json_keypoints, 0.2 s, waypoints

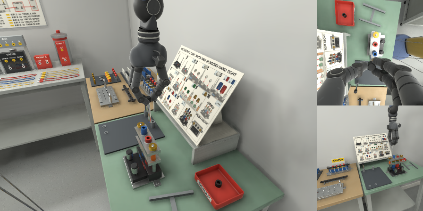R 619 -283 1142, -3 3 -100, -94 35 4, 9, tips 0 -17 176, 15 15 178, -15 15 178. Camera 284 -696 1435, 57 63 -53, 73 -68 -2
{"arm": {"points": [623.4, -286.4, 1261.4, 633.1, -288.2, 1140.9, 605.8, -278.0, 1142.1], "thumb": [0.0, -16.9, 176.1], "index": [15.2, 14.9, 177.9], "middle": [-15.2, 14.7, 178.0]}}

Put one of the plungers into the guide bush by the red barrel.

{"arm": {"points": [598.1, -312.4, 1268.2, 602.0, -313.4, 1147.8, 583.3, -306.4, 1148.8], "thumb": [0.0, -8.2, 172.5], "index": [15.2, 7.0, 175.1], "middle": [-15.2, 8.3, 175.2]}}
